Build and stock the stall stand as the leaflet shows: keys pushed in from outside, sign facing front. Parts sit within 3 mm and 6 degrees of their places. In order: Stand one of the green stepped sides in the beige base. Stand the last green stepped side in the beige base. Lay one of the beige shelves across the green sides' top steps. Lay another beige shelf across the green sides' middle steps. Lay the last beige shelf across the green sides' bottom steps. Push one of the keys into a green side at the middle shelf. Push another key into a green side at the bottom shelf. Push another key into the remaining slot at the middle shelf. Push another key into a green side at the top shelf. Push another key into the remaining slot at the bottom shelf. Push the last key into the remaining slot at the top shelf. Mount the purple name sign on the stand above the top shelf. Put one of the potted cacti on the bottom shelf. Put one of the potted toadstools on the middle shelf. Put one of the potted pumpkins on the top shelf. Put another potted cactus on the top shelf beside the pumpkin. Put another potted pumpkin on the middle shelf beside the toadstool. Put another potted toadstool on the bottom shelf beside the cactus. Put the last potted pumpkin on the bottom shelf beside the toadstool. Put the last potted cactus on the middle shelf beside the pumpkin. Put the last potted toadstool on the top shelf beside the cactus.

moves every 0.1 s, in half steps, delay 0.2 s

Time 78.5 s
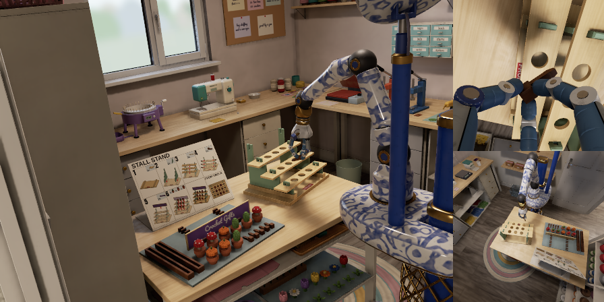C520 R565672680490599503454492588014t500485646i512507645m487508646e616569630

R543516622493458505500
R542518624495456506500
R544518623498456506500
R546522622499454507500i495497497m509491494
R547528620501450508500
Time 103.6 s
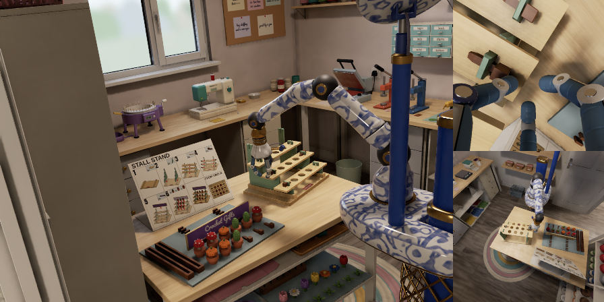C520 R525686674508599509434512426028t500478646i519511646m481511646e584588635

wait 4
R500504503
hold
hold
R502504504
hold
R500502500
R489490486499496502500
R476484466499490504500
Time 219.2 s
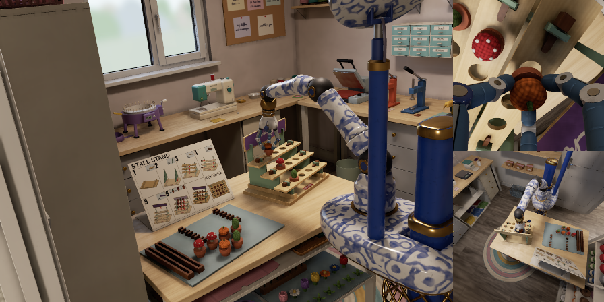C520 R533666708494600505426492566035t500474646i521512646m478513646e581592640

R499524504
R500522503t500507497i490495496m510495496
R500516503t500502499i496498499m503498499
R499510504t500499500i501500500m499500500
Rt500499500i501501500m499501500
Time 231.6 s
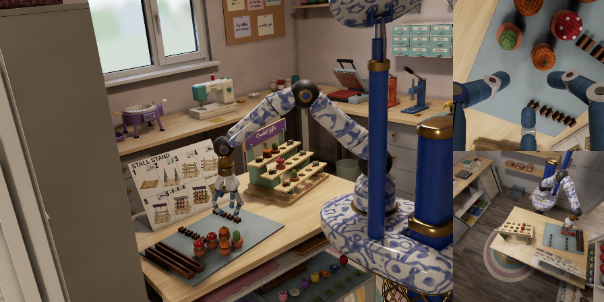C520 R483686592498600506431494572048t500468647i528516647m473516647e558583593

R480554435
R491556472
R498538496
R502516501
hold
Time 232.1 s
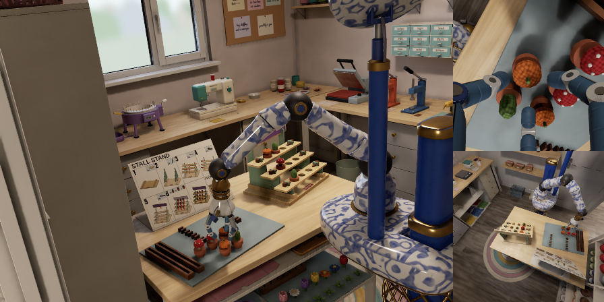C520 R477698574495600506432492573048t500468647i528516647m473516647e550590583

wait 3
R502500504
hold
R503500503
hold
hold
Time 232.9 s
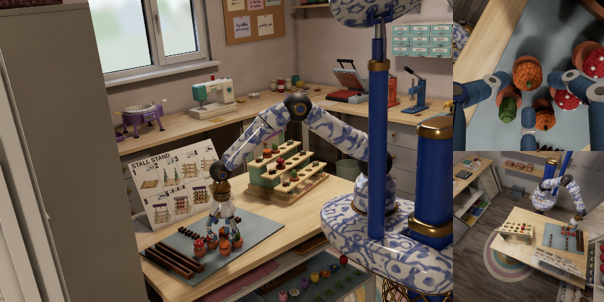C520 R477698573494600506432492572048t500468647i528516647m473516647e550590583

hold
R499522504
R497542503500502500500t500504500i497498500m504498500
R497546503t500506500i495497500m505497500
R500538503m505497500
R502524504500500500500t500506500i495497500m506497500
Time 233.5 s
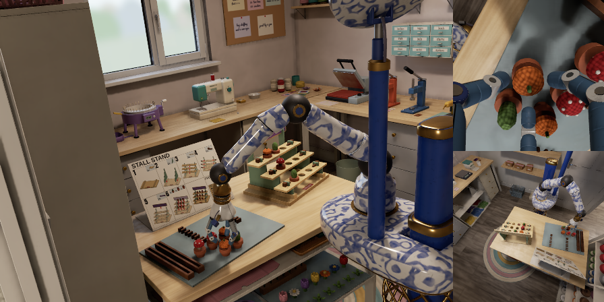C520 R477702573494600506432492573047t500469647i527516647m473516647e548592583

R500512503t500501500i495497500m506497500
Rt500504498i496497498m505497498
Rt500508497i491495496m510494495
Rt500512495i486492493m515492492
R502504504
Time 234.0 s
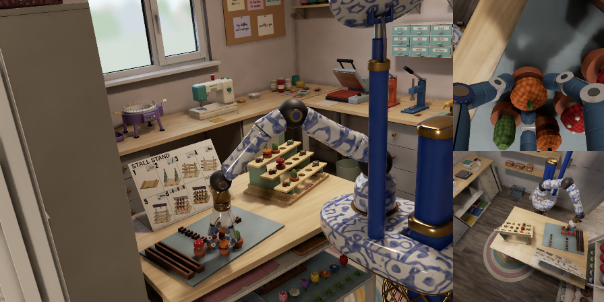C520 R476707573495600506432492573036t500474647i523513647m478513647e546595582

R502498504t500508497i491495496m510495496
R502472510
R503440518
R509420546499498502500i490495496
R518416576497496500500
R530428599498496499500t500509497i488493495m512493495
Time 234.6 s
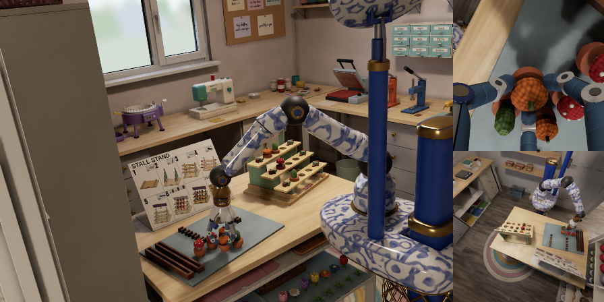C520 R477701575494600506432492573035t500475646i523513646m479513647e548592583

R543446609t500510496i486493494m513492494
R553462612500498497500i486492494m514492494
R559470615
R562476614498498496500t500509497i488493495m512493495
R566478612t500510496i486493494m514492493
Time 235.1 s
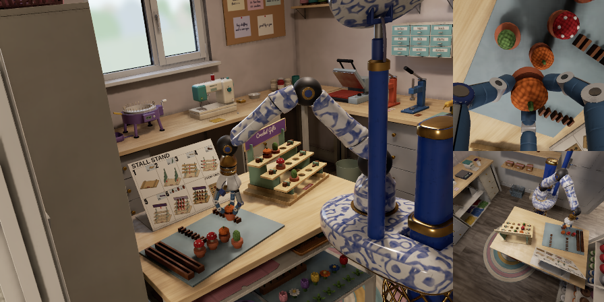C520 R486684599494600505430492571034t500475646i522513646m478512647e561580595

R569480612
R570480611501500496500m514492494
R568480609
R568480609500498497500
R570478608t500508497i488494495m512493495
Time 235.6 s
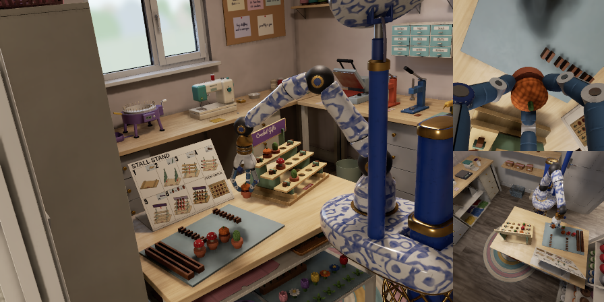C520 R503677628496600504429494570034t500475646i522513646m479512646e574574604

R573478608i490494496m510494496
R573478608i488493495m512493495
R574476606t500510497i487493495m513492494
R576476603500498500500t500510496i486492494m514492493
R580478601
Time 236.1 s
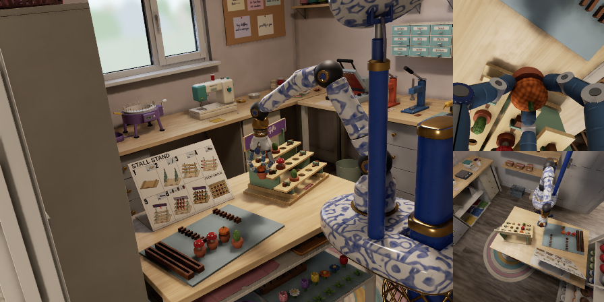C520 R522671655497600504428495570035t500475646i522513646m478512647e583572612

R580482601t500509497i488493495m513493495
R579486603501498498500t500510496i486493494m514493494
R577496606503498500500
R573510608502498501500t500509497i487494495m512493495
R560532607500496503500t500510496i486493494m514492494
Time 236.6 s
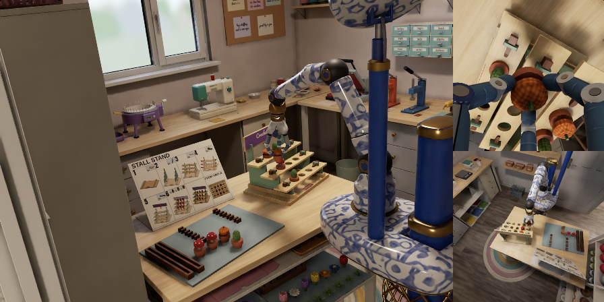C520 R543664682496600504427495569034t500475646i522513646m479512646e590573621

R545550600503496503500
R522562572503498503500i486492494
R503560541
R495538519
R497516507
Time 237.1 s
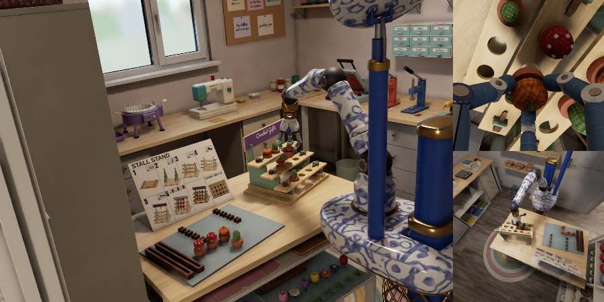C520 R557673706494600504426493566034t500475646i522513646m478512646e592584637

Rt500508497i488494495m512494495
Rt500507498i490495497m510495496
hold
Ri490495496
R499504504
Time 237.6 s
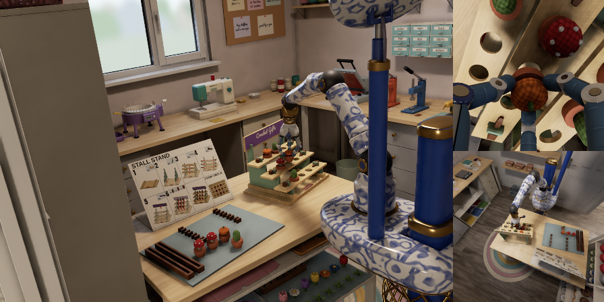C520 R556677708494600505426492566035t500475646i522513646m478513646e591586639

hold
hold
R499504504
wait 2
R495508506497500500500
R494516508494500501500
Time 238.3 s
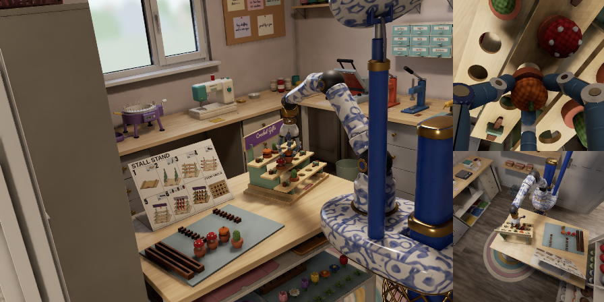C520 R556678708494600505426492566035t500475647i522513646m478513646e591586639

R495522509
R498522506
R500522503
R500520503t500505498i493496497m508496497
R499516504t500502499i497499499m503499499
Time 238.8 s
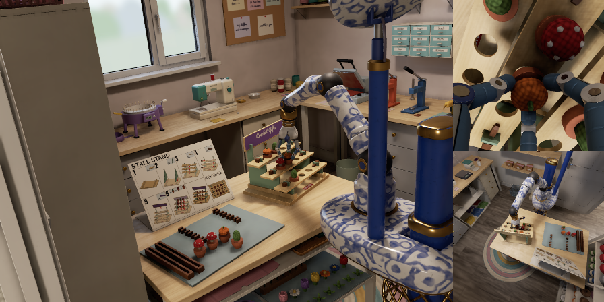C520 R555681709494600503426494567035t500475647i522513646m478513646e590589642

R499512504t500499500i501500500m499500500
Rt500499500i501501500m499501500
Rt500498500i502501500m499501500
Rt500497500i502501500m498501500
Rt500495500i503502500m496502500
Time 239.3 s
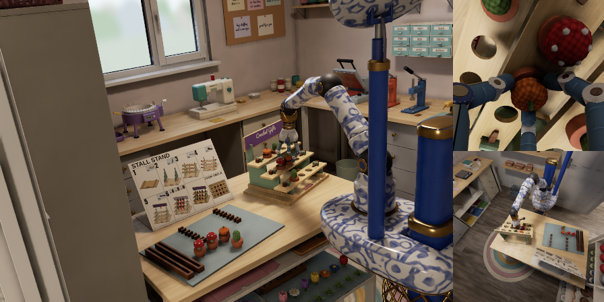C520 R555684709494600503426493567038t500473647i524514647m477513647e590589642

hold
hold
R497476503
R491450495
R469442472500502500500
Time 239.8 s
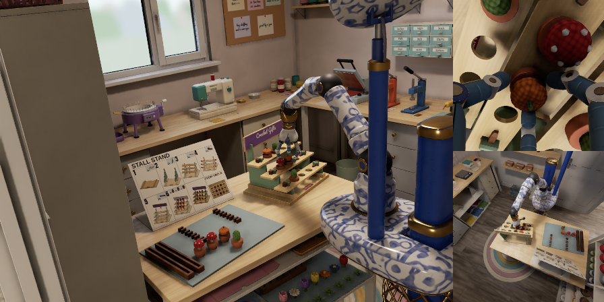C520 R555684709494600503426494567047t500468647i527516647m473516647e590589642

R442450448500504500500
R426468430498504499500
R422486419497504497500
R421502413495502496500
R421512410497502495500
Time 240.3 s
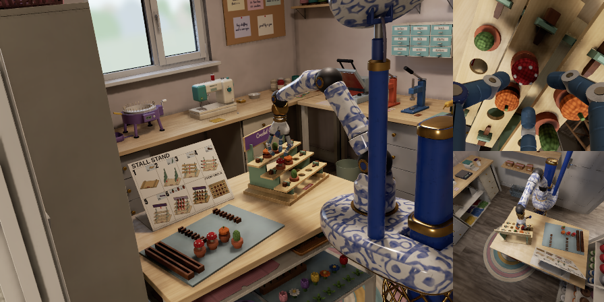C520 R542671696494600503427493568047t500468647i527516647m473516647e587582633

R422518409
R424518410497502497500
R425516408
R425518408
R426518407498500499500
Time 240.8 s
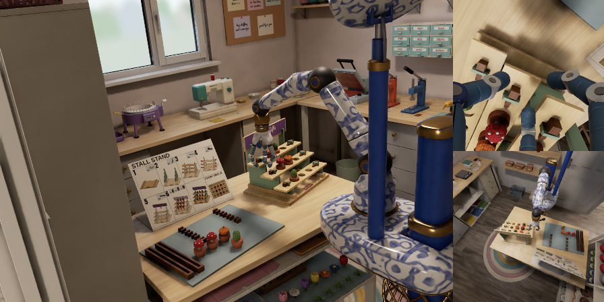C520 R522674671498600502429497570047t500468647i527516647m473516647e579579622

R429516407500502497500
R429518407
R430518405
R430518405
R431520403502502501500
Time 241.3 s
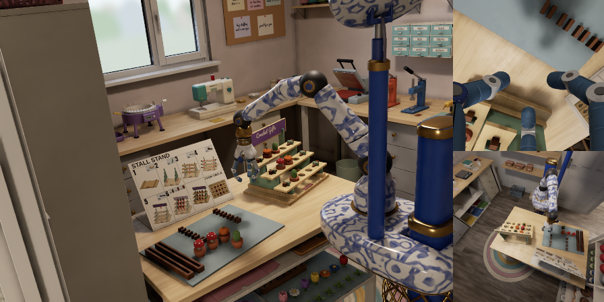C520 R504677648499600502429498571047t500468647i527516647m473516647e570580613

R434522403
R436520402500502503500
R438520401
R440520400502500504500
R440520400502502504500
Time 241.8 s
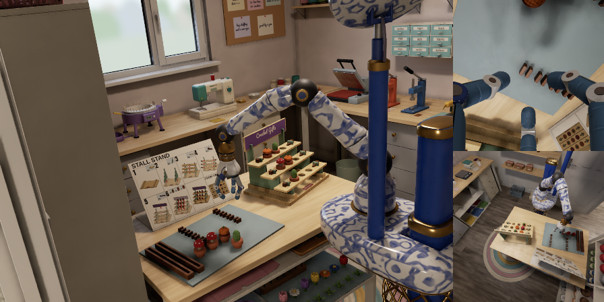C520 R484682619499600503430497572047t500468647i527516647m473516647e559584604

R441522398502502504500
R444528404501502506500
R451534411502502507500
R470546445
R488552477
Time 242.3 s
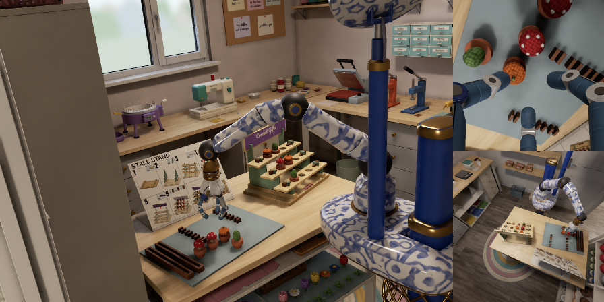C520 R470687594497600505432494573047t500468647i527516647m473516647e548592591

R498538499
hold
hold
hold
hold
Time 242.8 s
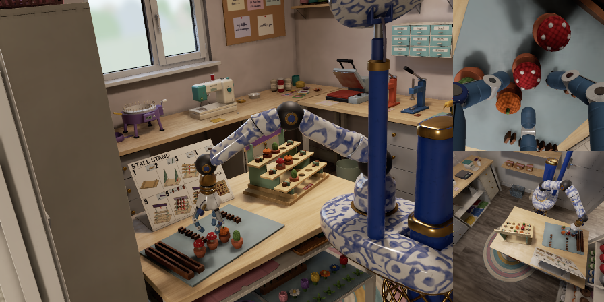C520 R465696586495600506432492573047t500468647i527516647m473516647e544598587

hold
R503500503
hold
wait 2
R500522503
R499540502t500503500i498498500m503498500
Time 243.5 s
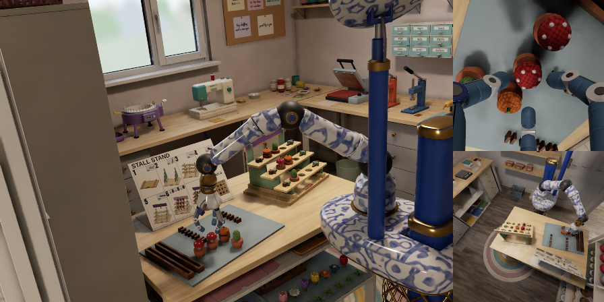C520 R465696586494600506432492573047t500468647i527516647m473516647e544598587

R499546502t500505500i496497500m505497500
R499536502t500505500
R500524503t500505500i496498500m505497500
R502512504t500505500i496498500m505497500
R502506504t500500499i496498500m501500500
